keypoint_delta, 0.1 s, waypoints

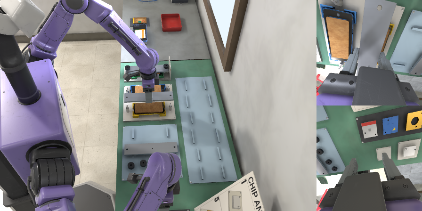R 12 898 385, -1 100 0, 6 0 -100, 63. L -44 969 899, 0 100 -1, 5 -1 -100, 50. Base. Camera 1879, 0 76 66, 100 0 0

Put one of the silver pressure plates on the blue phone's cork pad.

R498500500503500501502501501 L495508584500500509500499492 B500500500
